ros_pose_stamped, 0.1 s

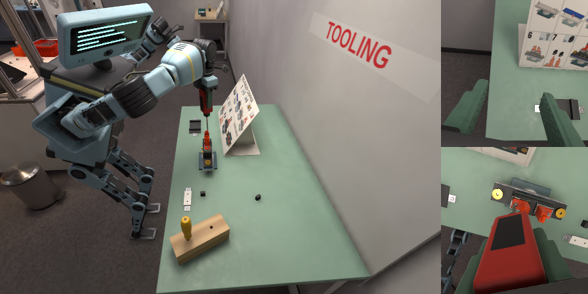R 530 -119 1158, 0 0 -100, 52 -86 0, 42. L 426 350 1187, 65 -10 -76, -15 -99 0, 58. Base. Camera 544 -894 1590, 5 75 -66, 100 -5 1
right_pose: {position: {x: 0.5305, y: -0.1187, z: 1.1579}, orientation: {x: 0.964, y: 0.268, z: -0.001, w: 0.002}}
right_gripper: {position: 0.0418}
left_pose: {position: {x: 0.4264, y: 0.3496, z: 1.1865}, orientation: {x: 0.935, y: -0.068, z: 0.347, w: 0.027}}
left_gripper: {position: 0.0578}
base: {forward: 0.0000, left: 0.0000, turn_left: 0.000}

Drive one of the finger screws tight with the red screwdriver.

right_pose: {position: {x: 0.5312, y: -0.1190, z: 1.1590}, orientation: {x: 0.964, y: 0.267, z: -0.002, w: 0.002}}
right_gripper: {position: 0.0319}
left_pose: {position: {x: 0.4265, y: 0.3499, z: 1.1861}, orientation: {x: 0.935, y: -0.068, z: 0.347, w: 0.027}}
base: {forward: 0.0001, left: 0.0000, turn_left: 0.000}
